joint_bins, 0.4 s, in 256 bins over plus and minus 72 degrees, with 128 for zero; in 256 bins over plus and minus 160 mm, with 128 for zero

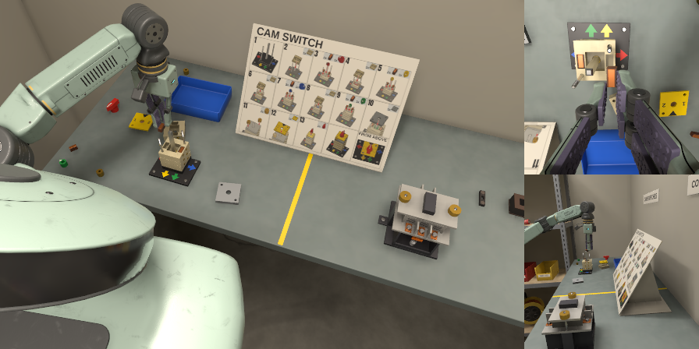R joints -64 107 74 98 69 105 151, 687 106 153, -5 1 -100, 16 99 0, 10. Torso joints 580. Base. Camera 24 -224 885, 59 7 -80, 16 -99 2

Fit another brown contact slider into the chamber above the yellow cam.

127 123 133 134 133 123 126 19 128 128 128 128
